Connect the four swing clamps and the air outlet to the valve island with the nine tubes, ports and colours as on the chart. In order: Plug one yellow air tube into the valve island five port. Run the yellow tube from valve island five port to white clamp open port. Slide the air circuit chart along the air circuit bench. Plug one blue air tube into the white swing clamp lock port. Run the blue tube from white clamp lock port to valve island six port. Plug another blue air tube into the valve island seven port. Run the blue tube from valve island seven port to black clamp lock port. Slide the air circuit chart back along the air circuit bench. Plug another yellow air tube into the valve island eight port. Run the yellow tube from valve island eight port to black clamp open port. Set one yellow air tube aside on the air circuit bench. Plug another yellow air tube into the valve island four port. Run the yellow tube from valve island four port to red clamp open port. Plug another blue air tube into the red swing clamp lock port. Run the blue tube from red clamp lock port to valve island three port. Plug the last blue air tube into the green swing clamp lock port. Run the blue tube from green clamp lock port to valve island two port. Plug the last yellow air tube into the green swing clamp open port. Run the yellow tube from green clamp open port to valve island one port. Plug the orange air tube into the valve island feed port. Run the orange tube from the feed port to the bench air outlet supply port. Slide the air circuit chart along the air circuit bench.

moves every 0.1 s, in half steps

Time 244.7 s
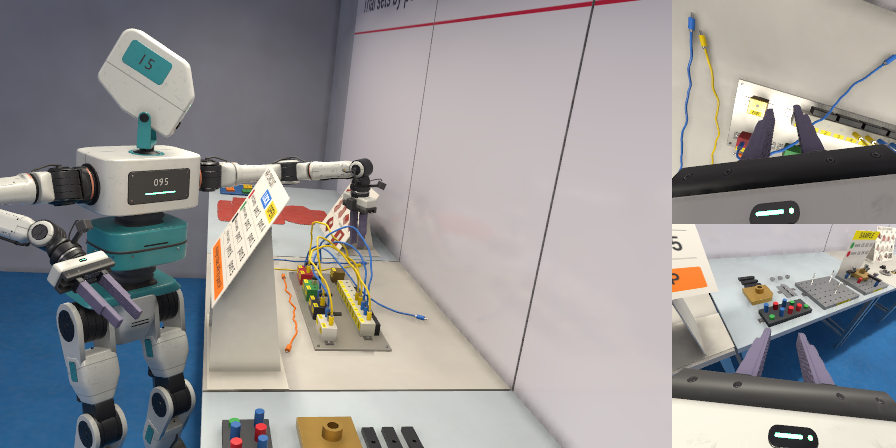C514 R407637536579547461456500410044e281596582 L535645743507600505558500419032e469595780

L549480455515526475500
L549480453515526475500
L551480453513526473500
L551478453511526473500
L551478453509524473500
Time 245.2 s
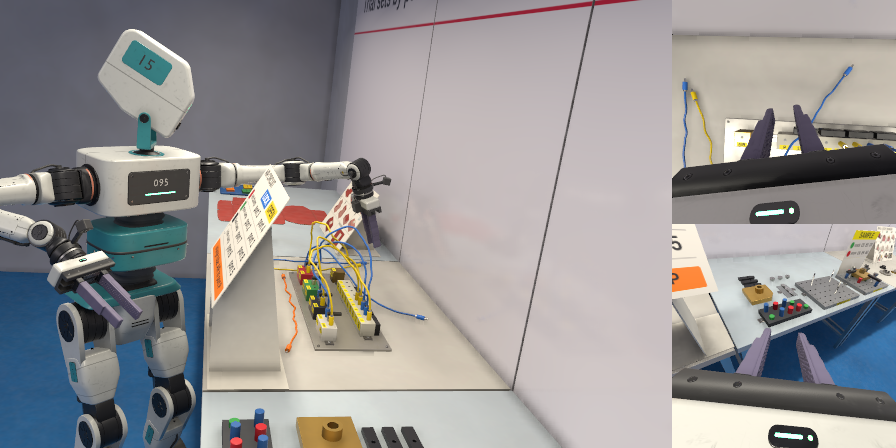C514 R407637536579547461456500410044e281597582 L549640731532594513537500407032e474594772

L550478451507524473500
L550480451507526473500
L552484449507526473500
L552492449505526472500
L554508448503526472500
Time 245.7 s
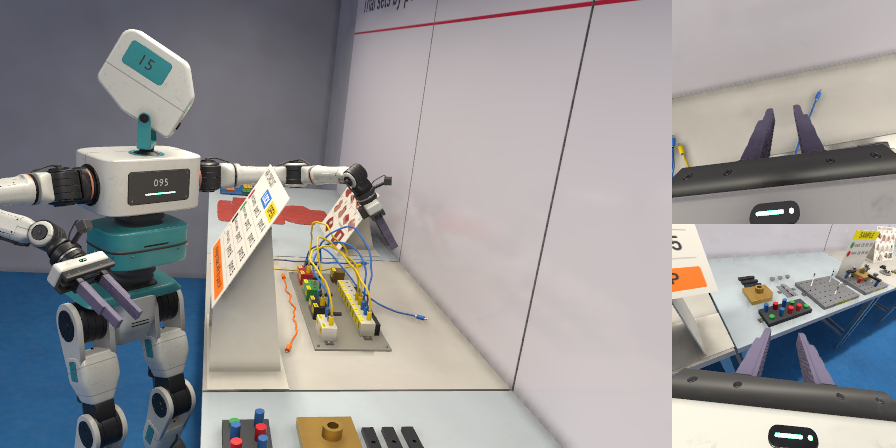C514 R407637536579547461456500410044e281597582 L563635717557582508513500401032e476594768

L554526448501526472500
L552546451501524474500
L547560457498520478500e503520494
L542570464498516480500e503522490
L538574468498516484500e503524488
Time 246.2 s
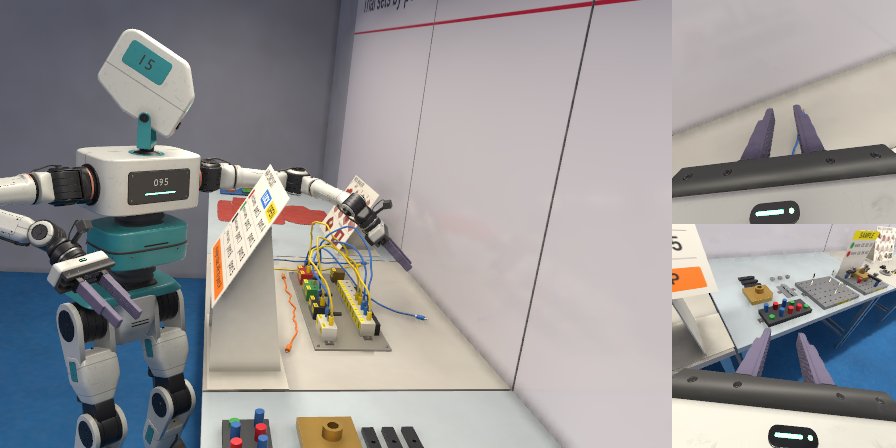C514 R407637536579547461456500410044e281596582 L577650703575566494492501400032e477600765

L536578470498514486500
L535578474498512486500
L535578474498514486500
L533576474496514485500
L529566477495510487500
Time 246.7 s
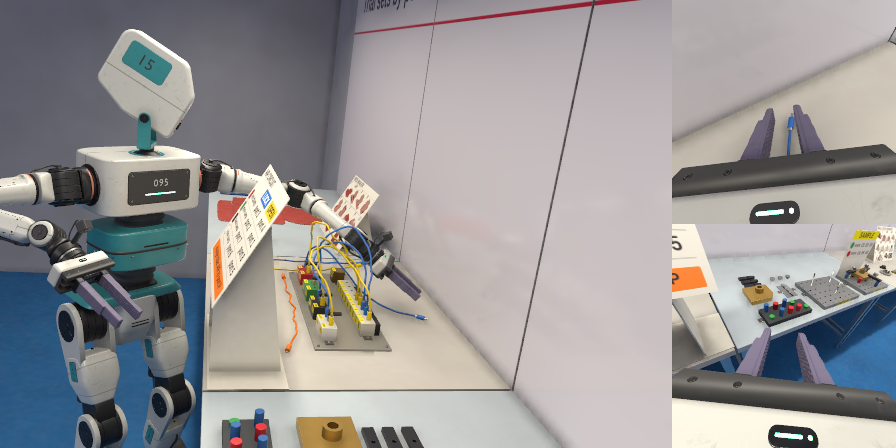C514 R407637536579547461456500410044e281597582 L585668696581557484480500402032e479609757

L522552482497508490500
L513528491
hold
hold
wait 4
L502500502
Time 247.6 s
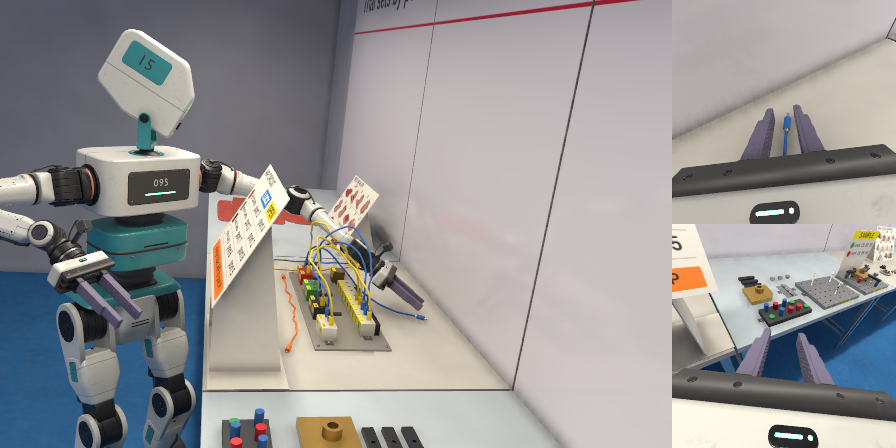C514 R407637536579547461456500410044e281597582 L588675694582553480476500403032e479614753

hold
hold
hold
L504518496
L507536493
L507540495
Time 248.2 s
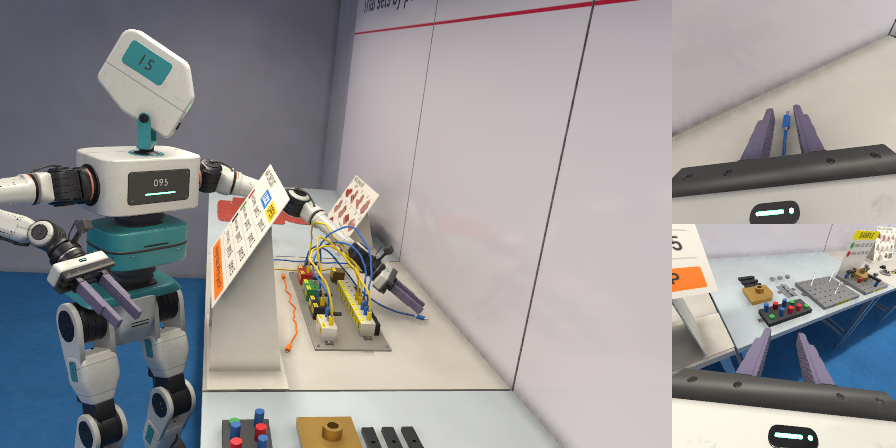C514 R407637536579547461456500410044e281597582 L589679693582553480476500403032e479616750

L504532498
L502520500
L500510500
hold
hold
L500500500500500500468
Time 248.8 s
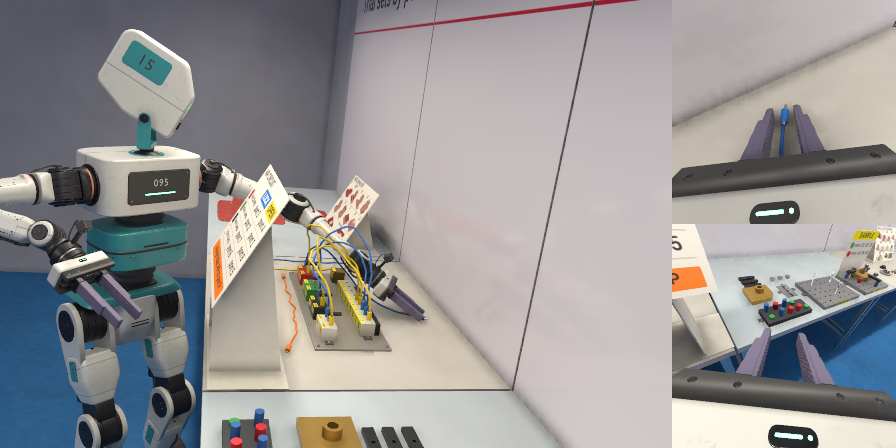C514 R407637536579547461456500410044e281597582 L590684693582553480476500403032e479619748

hold
hold
hold
hold
hold
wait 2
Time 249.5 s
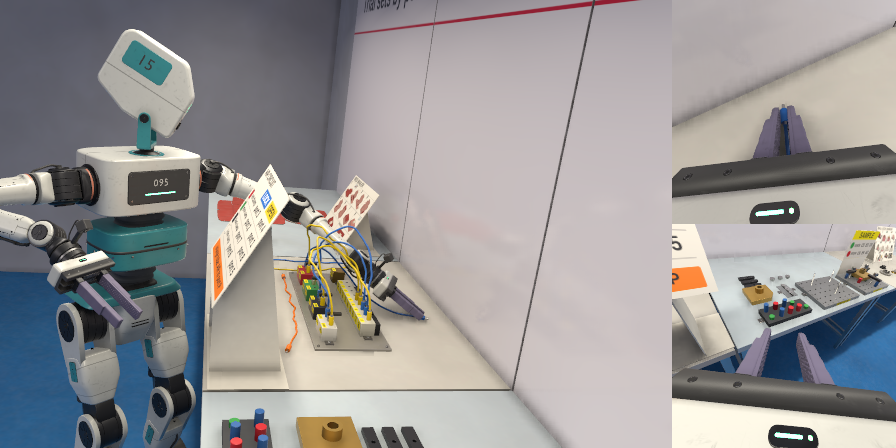C514 R407637536579547461456500410044e281597582 L590684693582553480476500403013e479619748

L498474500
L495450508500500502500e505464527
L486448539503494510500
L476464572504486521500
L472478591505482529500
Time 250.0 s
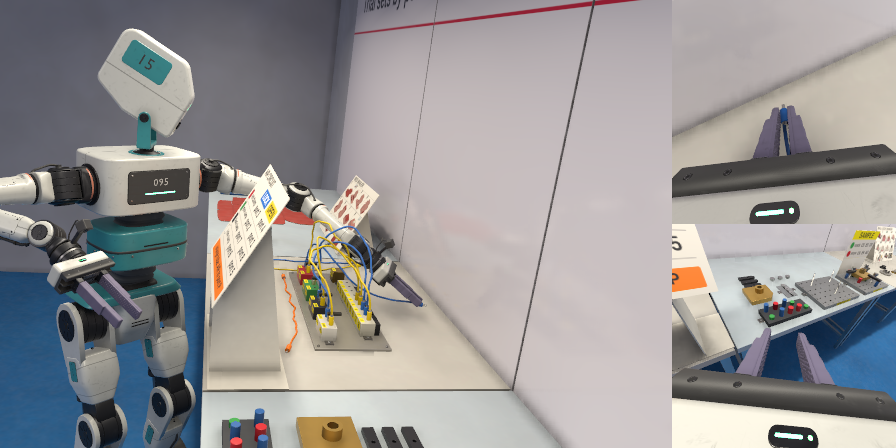C514 R407637536579547461456500410044e281596582 L588675698580557483480500402013e479610756

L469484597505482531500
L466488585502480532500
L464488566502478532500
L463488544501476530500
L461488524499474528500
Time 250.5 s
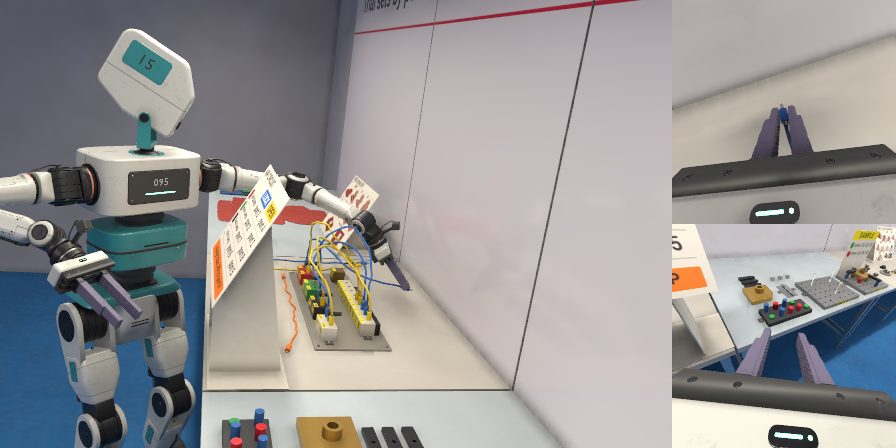C514 R407637536579547461456500410044e281596582 L579671720563578499498500400015e477604764

L457490505499472528500
L457490491499472528500
L456490483497472526500
L456488481495474526500
L456488483493474525500
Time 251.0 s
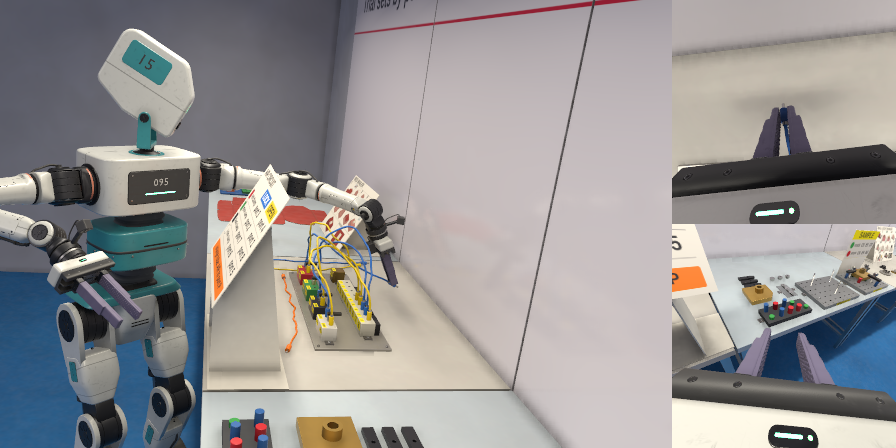C514 R407637536579547461456500410044e281596582 L566668719538592510526500403013e480601756

L456488481491472525500
L456490481491472525500
L456488479489474525500
L456488479487474523500
L456488479487474523500
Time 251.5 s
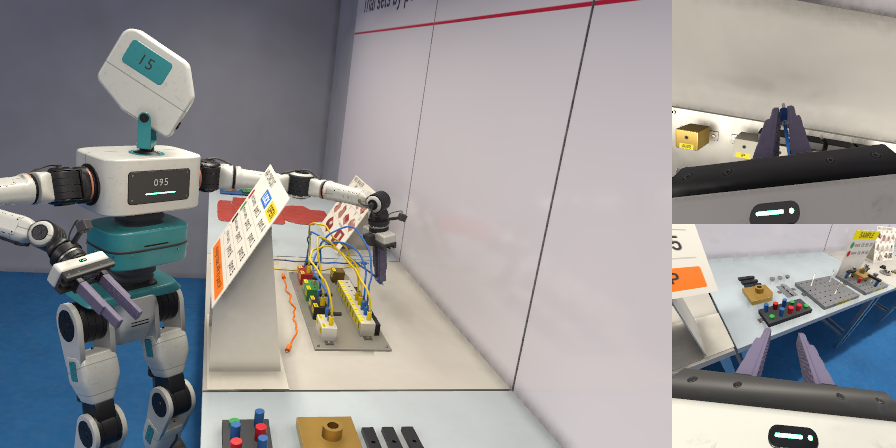C514 R407637536579547461456500410044e281596582 L554664714514599507550500413013e481599749

L456488477485474523500
L458486475486472521500
L458486477484472520500
L458486477482474520500
L460488477482474518500
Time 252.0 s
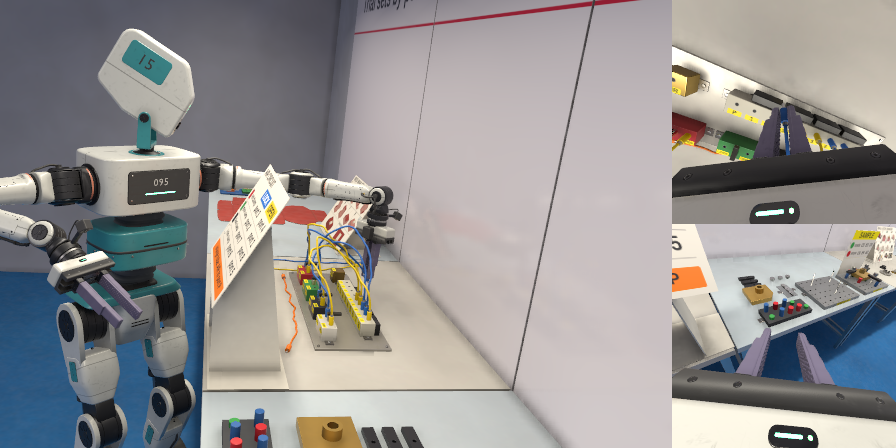C514 R407637536579547461456500410044e281596582 L543661707494600493570500429013e481599749

L464488478480474518500
L470488481478474518500e495500528
L478490483478474516500
L485492486478474516500
L489494487476474515500
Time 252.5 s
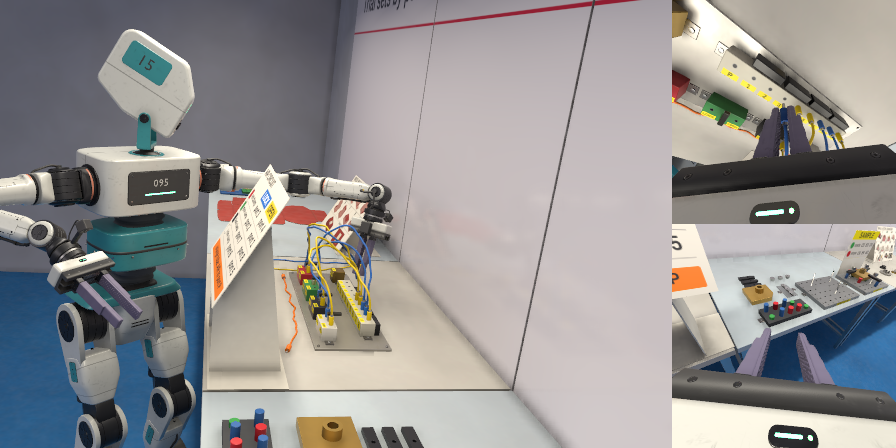C514 R407637536579547461456500410044e281597582 L536658703484595474584500446013e480600756

L495496489474474513500
L499500492477476509500
L500514496481482508500
L500530496485488504500
L500542498492492503500
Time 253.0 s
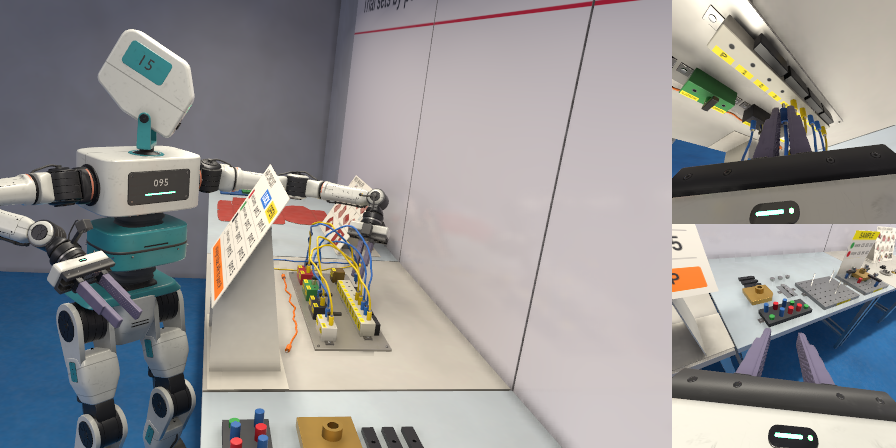C514 R407637536579547461456500410044e281597582 L535661700482585451594500466013e477604763

L500544500
L500528500
hold
hold
hold
hold
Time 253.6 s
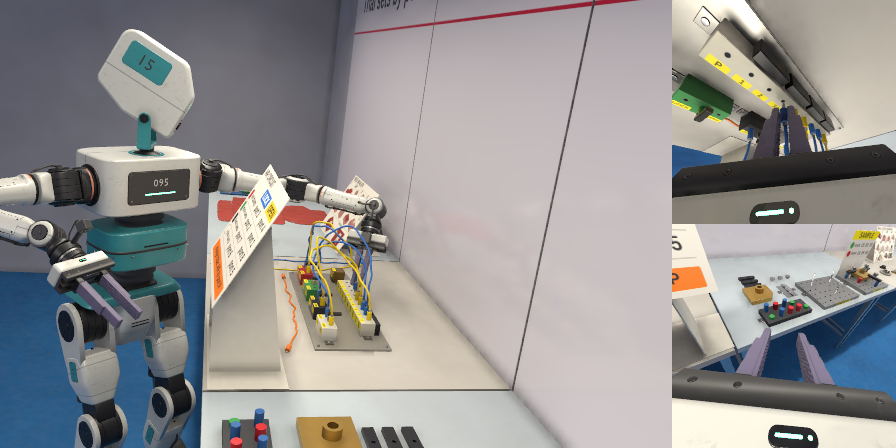C514 R407637536579547461456500410044e281597582 L535667700483585450595500467013e477606763

L500506498
L500510498
L500512498
L500510500
L500510500
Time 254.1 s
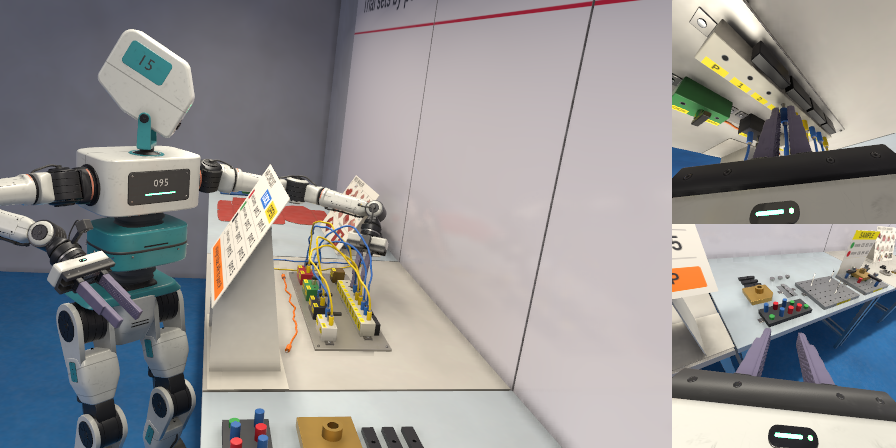C514 R407637536579547461456500410044e281597582 L535669700482585450594500467013e477607763

L500510500
hold
hold
hold
L502516502
L502528502
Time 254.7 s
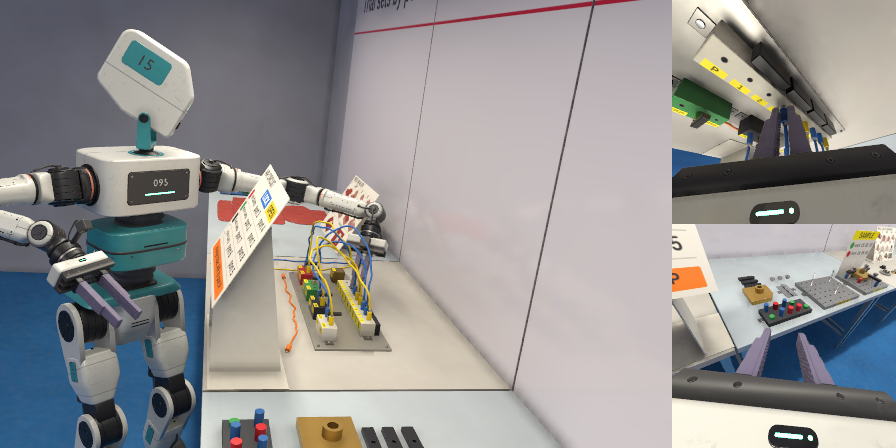C514 R407637536579547461456500410044e281597582 L534670700482584449594500467013e477608763

L502534500
L502542502
L502544502
hold
L502530502
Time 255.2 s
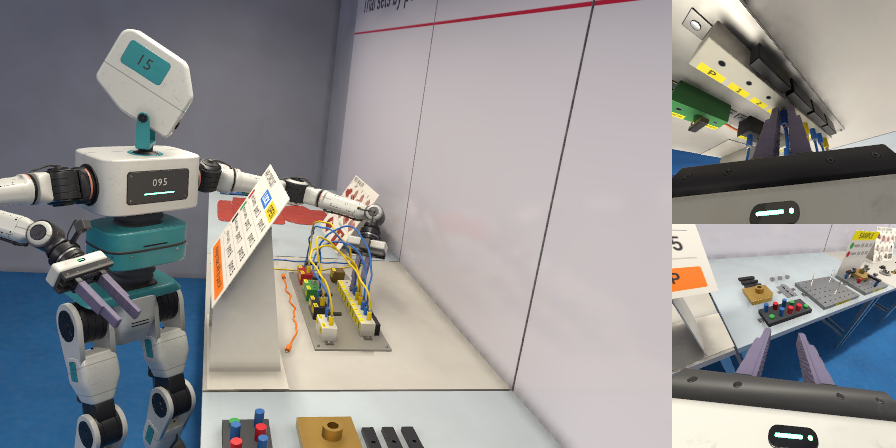C514 R406637536580547461456500410044e281597582 L534671700482583447595499467013e477609762

L502522502
L502520502508500499500
hold
hold
L502510502
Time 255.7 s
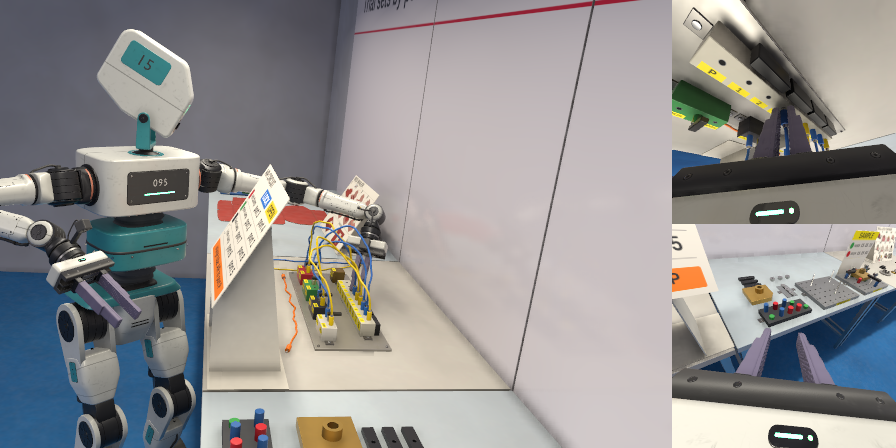C514 R407637536579547461456500410044e281597582 L534671700482584448594500467013e477609762

L502502502506500499510
L502500502504500498505
hold
hold
hold
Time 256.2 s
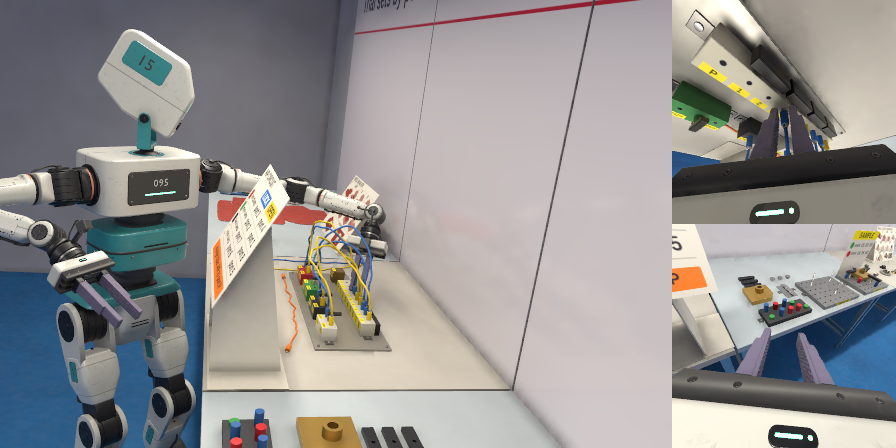C514 R407637536579547461456500410044e281597582 L535671700483585450595500467018e477608763

L500498500
hold
L500494500
L500492500
L500494500
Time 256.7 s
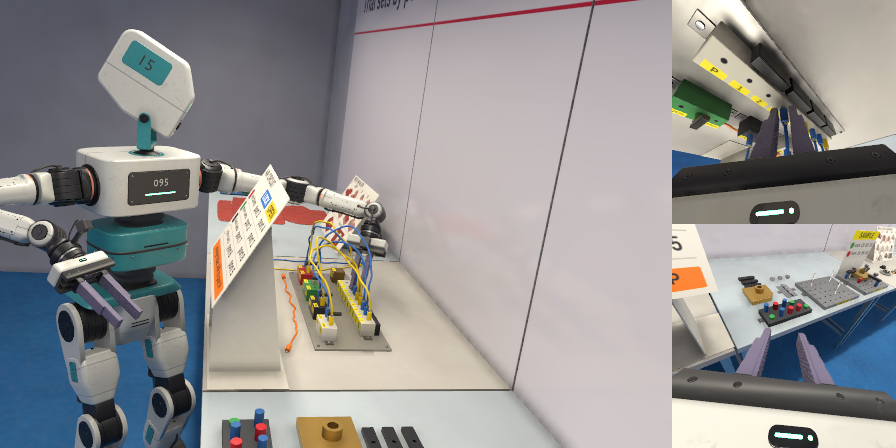C514 R407637536579547461456500410044e281597582 L535670700483585450595500467018e477608763

hold
hold
L500500500500500500482
hold
hold
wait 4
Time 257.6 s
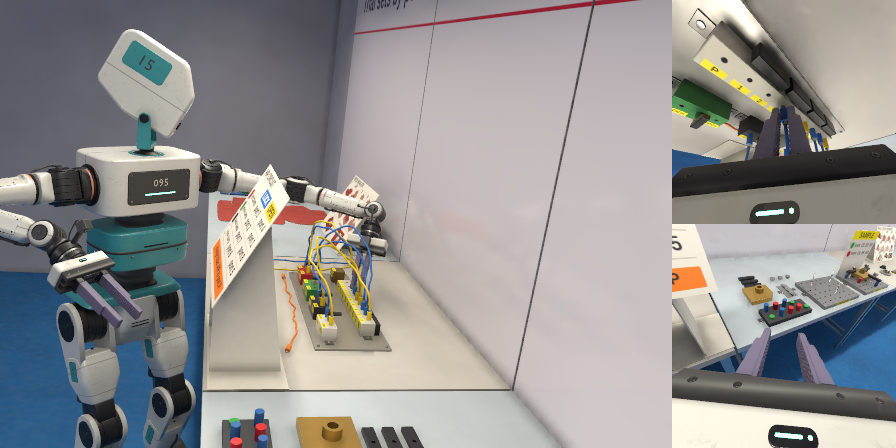C514 R407637536579547461456500410044e281597582 L535670700483585450594500467013e477607763

hold
L500506500
L500512500
L500526500
L500538500
L500538500
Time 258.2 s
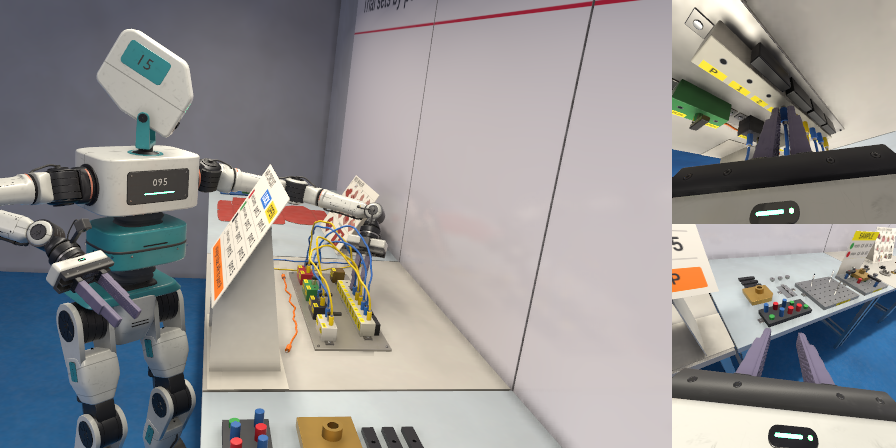C514 R406636536580547461456500410044e281597582 L534670700483583447595499467013e477608763

hold
L502526502
L502516502
L502514502
hold
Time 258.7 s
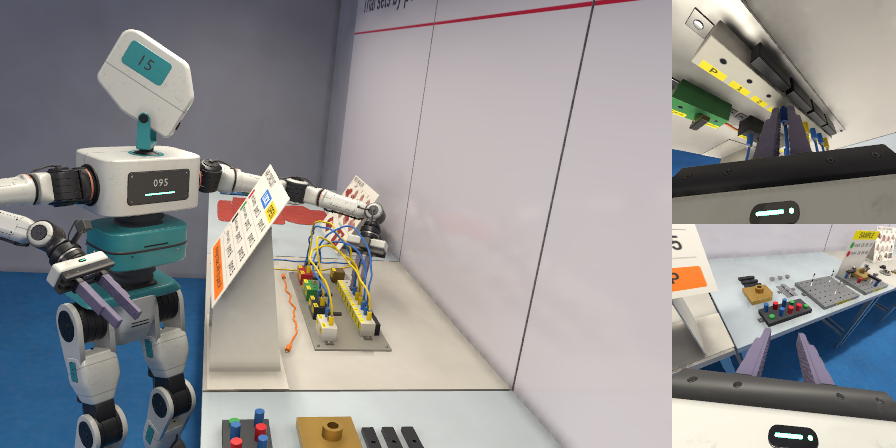C514 R407637536579547461456500410044e281597582 L534671700483584448594499467013e477608763

hold
hold
L502496500
L500480500
L500472500
L500470498
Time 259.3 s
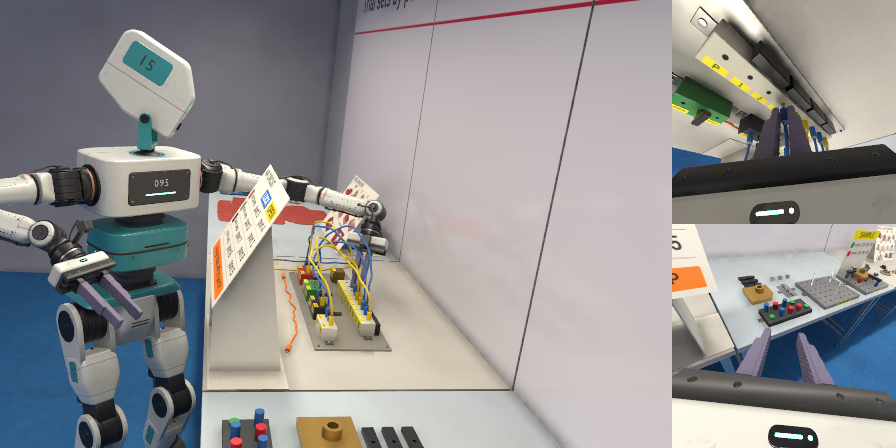C514 R407637536579547461456500410044e281597582 L535667700483585450595500467013e477607764

L500484500
L500490500
hold
hold
hold
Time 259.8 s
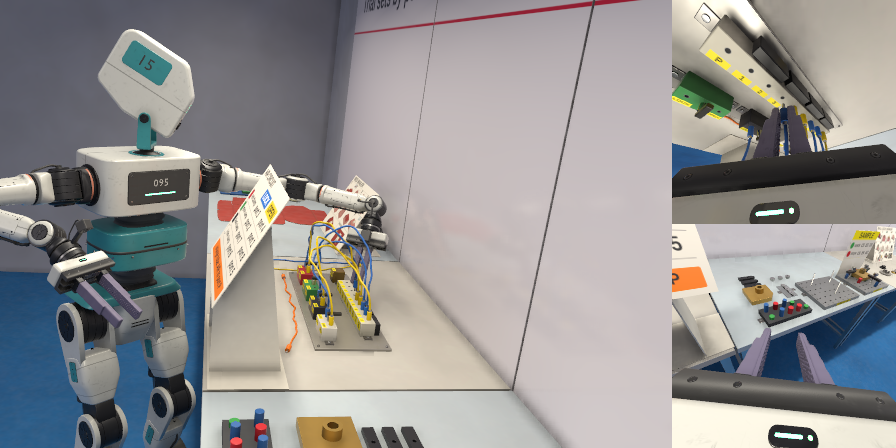C514 R407637536579547461456500410044e281597582 L535665700483585450594500467013e477606764

hold
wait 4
L500512498
L500522500
L500522500
L500514500
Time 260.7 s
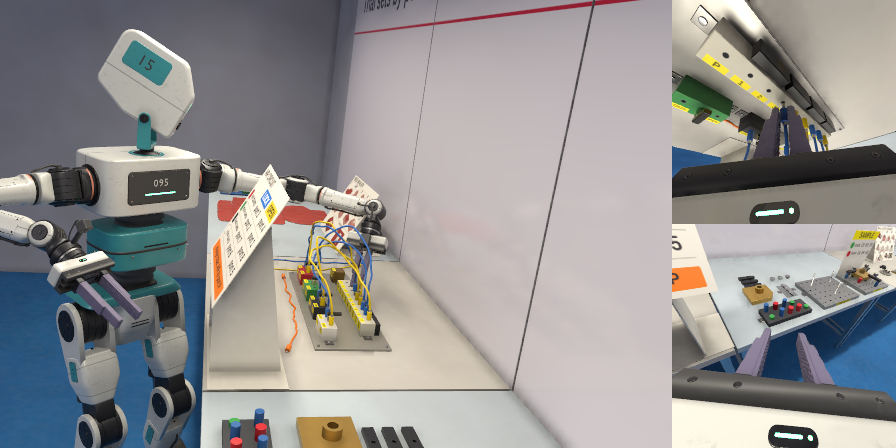C514 R407637536579547461456500410044e281597582 L534668700483585450594500467013e477607763

L500510500
L500512500
hold
L500512500
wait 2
L500508498
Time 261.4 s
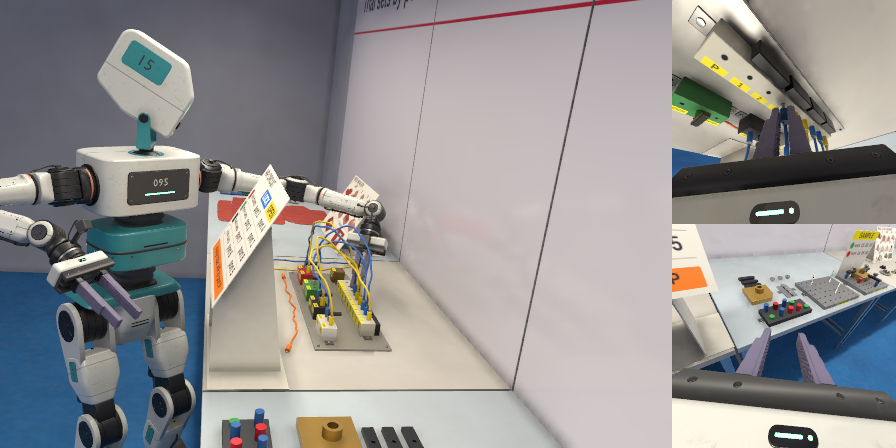C514 R407637536579547461456500410044e281597582 L534669700483584449594499467013e477607763

L498504498
L498504496
hold
L498508496
L498512496
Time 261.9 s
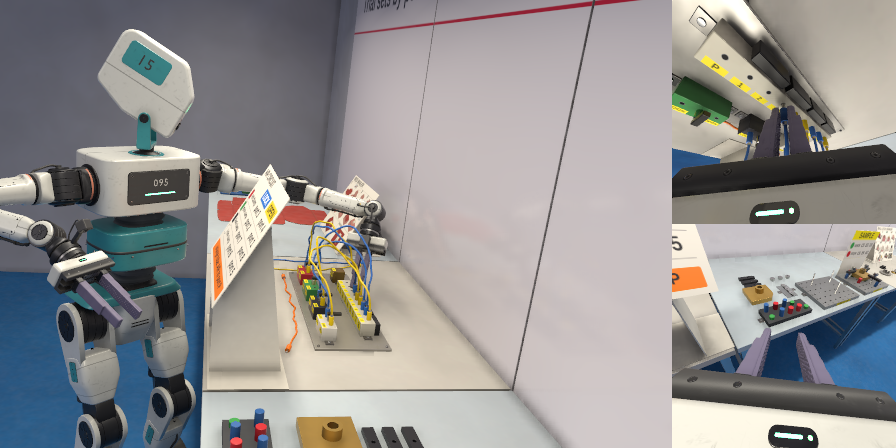C514 R407637536579547461456500410044e281597582 L534669700483585450595499468013e477607763

hold
L498512496
hold
hold
L500508498
L500504500
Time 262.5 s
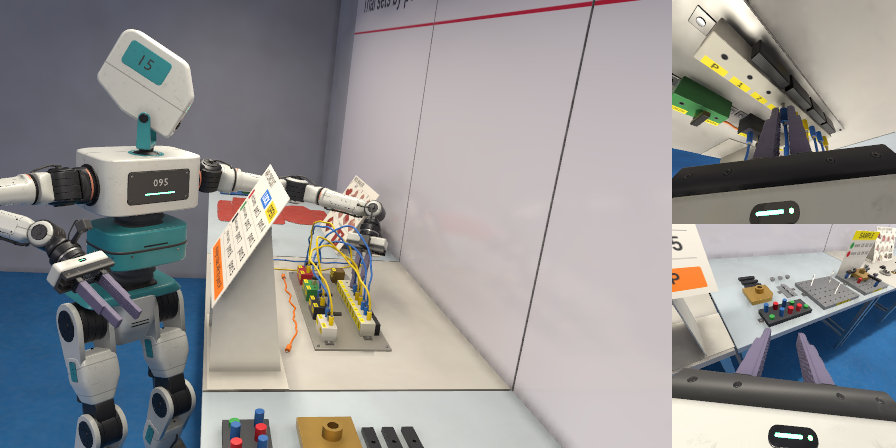C514 R407637536579547461456500410044e281597582 L534669699483585449595499467013e477607763

L502504502
L502504504
L502506504
L502510504
hold
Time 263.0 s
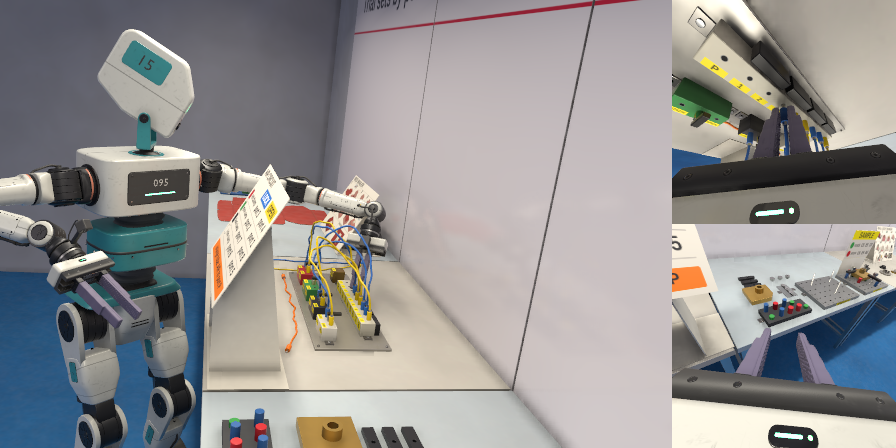C514 R407637536579547461456500410044e281597582 L534669700483584449594499467013e477608763

L502508504502500500500
hold
hold
L502516504
L502526504
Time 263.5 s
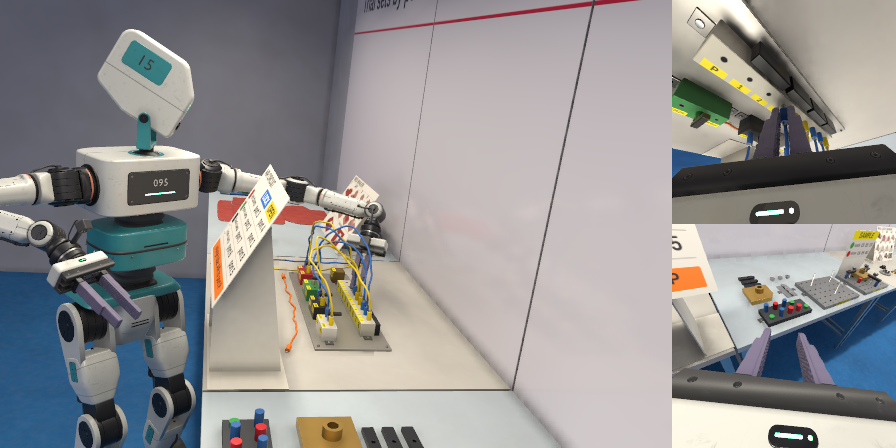C514 R407637536579547461456500410044e281597582 L534670700483584449594500467013e477608763

L502534504
L502540504
L502542502
hold
L500526502
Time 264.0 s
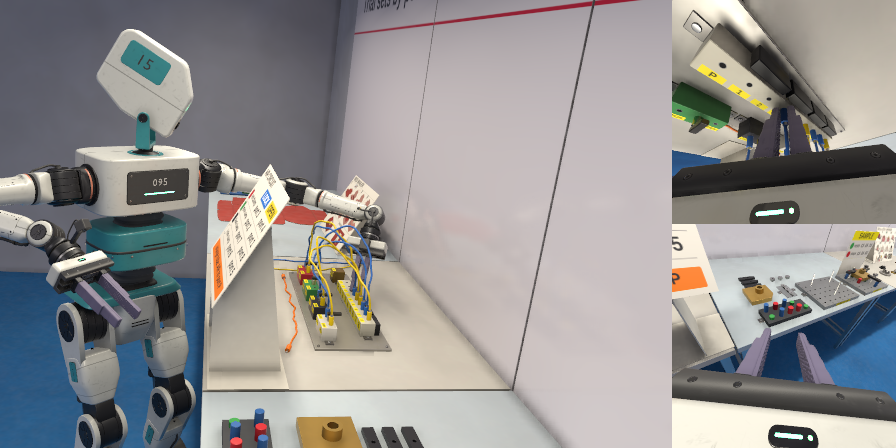C514 R406636536580547461456500410044e281597582 L535672700483583447594499467013e477609762

L500518502
hold
hold
hold
L500508502
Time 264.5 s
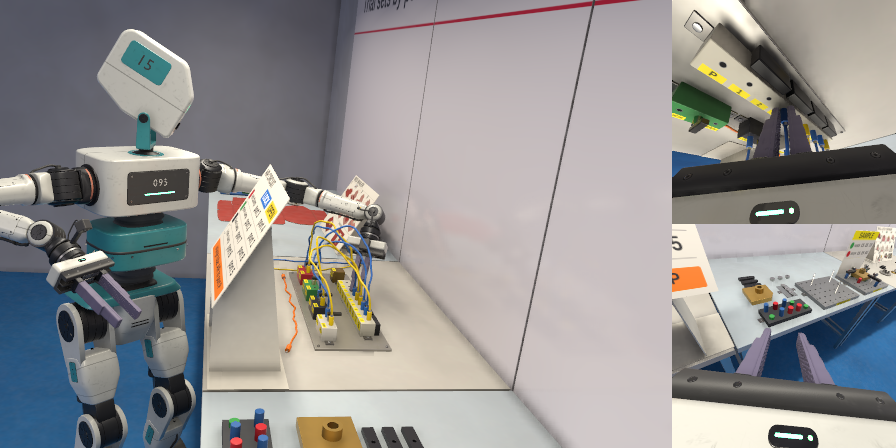C514 R407637536579547461456500410044e281597582 L535672700483584448594499467013e477609763

L500500502
L500498502
L500498502502500500510
L500498502502500500508
hold
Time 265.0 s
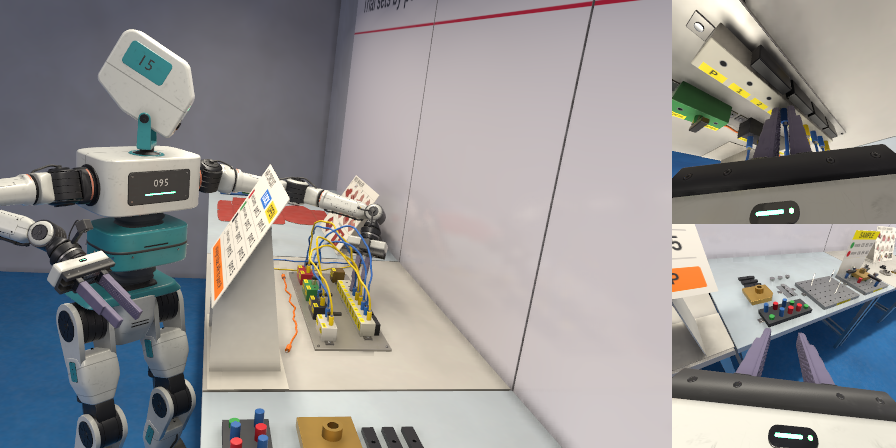C514 R407637536579547461456500410044e281597582 L535672700482585450594500467013e477608763

hold
hold
hold
hold
hold
R500498504 L502498500
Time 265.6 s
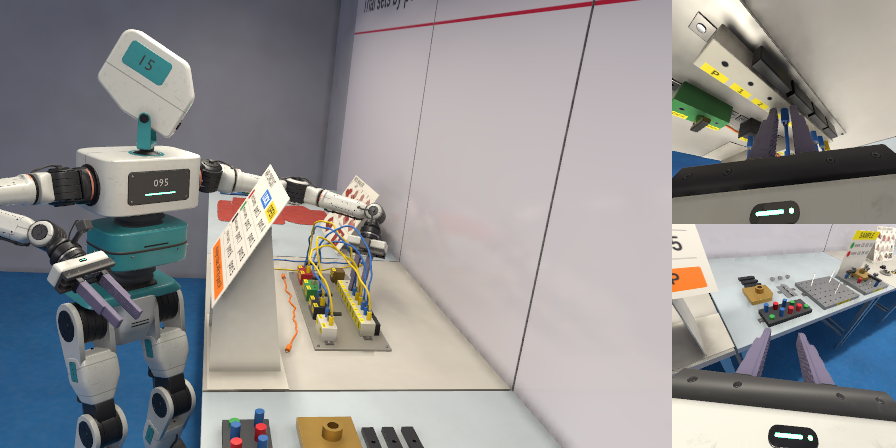C514 R407637536579547461456500410044e281597582 L535671700483585450594500467021e477608763

R499482524503502508500 L505484513
R498464550508506515500 L509468525
R502456577512508521500 L512458534500502500500
R504460591513508526494 L510452537502504498511
R507474601515508528500 L503440543502508498500
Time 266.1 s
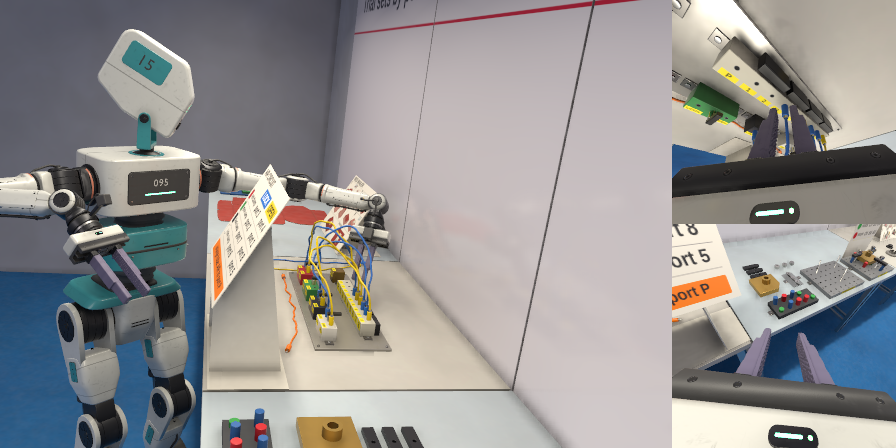C514 R407628551570561462452500413044e285593580 L537663707482585451594500466021e477605764

R510484606517510530488 L498432552504514498500
R512492608517510530500 L497440566513518495500
R514496610517510528500e599428479 L500454576519518492500
R514498612517510526500e604426489 L499458580521518490500
R514498612519510526500e609430500 L499460578521518490500
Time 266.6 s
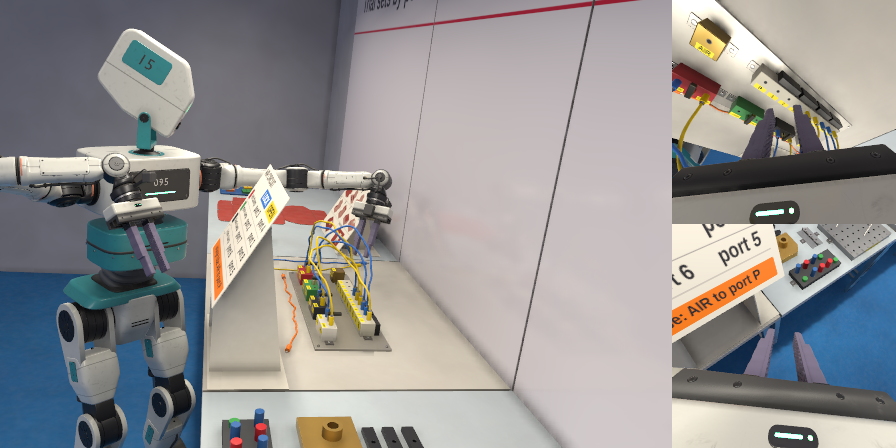C514 R410625578550580466444500417032e310576573 L537648723481591462589499454032e477597766

R514500610519508526500e610438510 L501464563517514492500
R514500610519508526500e606442520 L503470545511510495500
R512498608519508524500 L501482524506506499500
R513494604519508524500 L499494508
R511492598520508522500
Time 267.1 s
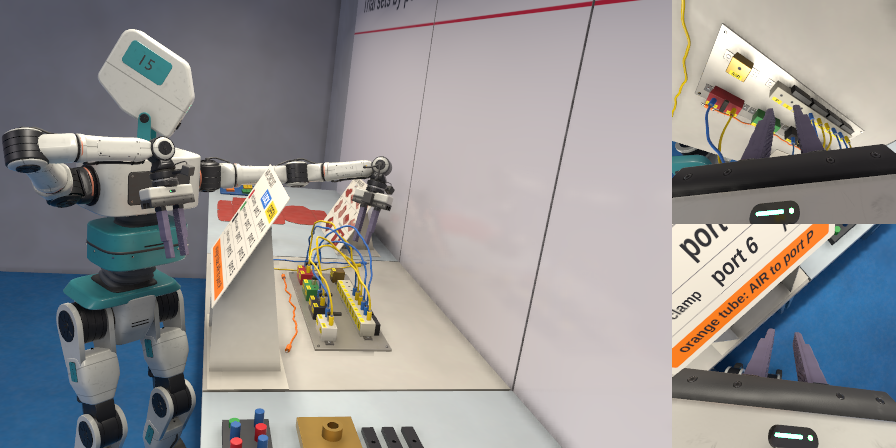C514 R414625610524595480437499423032e338561579 L537641736483595474584500445032e476594766

R510490592518508520500
R507490579516506516500
R505490563513504513500
R502494536507504509500
R503498512504502502500
